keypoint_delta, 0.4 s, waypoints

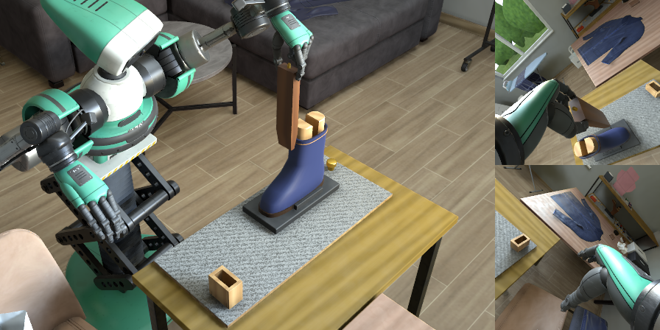R -307 861 890, 0 100 0, 80 0 -59, 96, tips 15 -12 123, 21 106 124, 4 106 125, -13 107 122, -28 104 102. L 100 724 1254, -1 100 -2, -70 0 72, 30, tips 15 -16 124, 14 -76 125, 6 -46 63, -10 -43 56, -22 -42 51. Camera 1239, 0 63 78, 100 0 0

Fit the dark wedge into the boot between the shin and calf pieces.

R500500500 L565477615511499491490499512t505456484i508544482m500500500r500500500l500500500
